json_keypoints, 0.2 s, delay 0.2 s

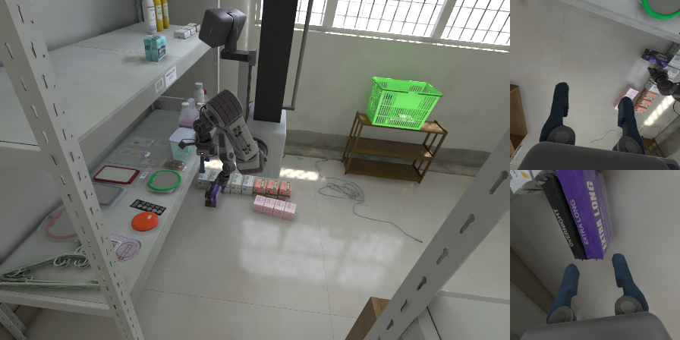R 252 -244 158, 37 -2 -93, -93 6 -37, 49. L 234 130 590, 0 0 -100, 0 -100 0, 72. Base. Camera -2 1055 1252, 2 -81 -58, -99 -9 8
{"right": {"points": [207.5, -241.3, 269.5, 283.9, -246.4, 170.9, 219.8, -242.1, 145.3]}, "left": {"points": [234.1, 130.1, 710.1, 234.1, 84.2, 590.1, 234.1, 176.2, 590.1]}, "base": [0.0, 0.0, 0.000]}

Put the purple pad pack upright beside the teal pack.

{"right": {"points": [210.3, -244.9, 262.1, 287.2, -249.3, 163.8, 223.2, -245.2, 137.9]}, "left": {"points": [234.4, 130.1, 709.8, 234.4, 84.1, 589.8, 234.4, 176.1, 589.9]}, "base": [-0.1, 0.1, 0.000]}
